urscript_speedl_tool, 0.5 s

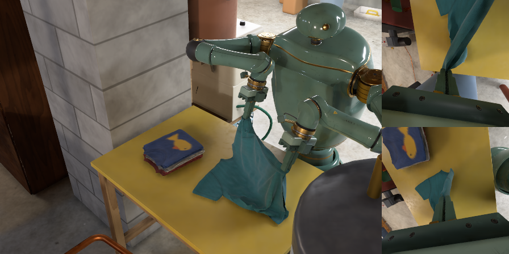R 187 870 1306, -23 96 -13, 75 26 61, 3. L 278 869 995, -33 92 -19, 82 38 42, 4. Base. Camera 1098, -2 58 82, 100 3 0

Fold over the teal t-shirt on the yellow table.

speedl(in_tool([-0.007, 0.023, 0.015, -0.02, -0.02, -0.01]), a=5) # right
rq_move(255) # right
speedl(in_tool([-0.003, 0.020, 0.010, -0.03, 0.01, 0.01]), a=5) # left
rq_move(255) # left
set_base([0.000, 0.000, 0.000])
